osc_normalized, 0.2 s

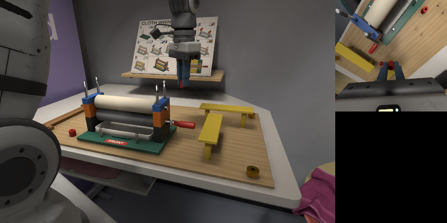R 541 53 165, 1 1 -100, 43 90 2, 18. Camera 41 -282 299, 73 58 -36, 62 -79 -2

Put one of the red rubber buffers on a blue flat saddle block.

[-0.250, 0.007, 0.182, -0.001, 0.007, 0.000, 0.83]
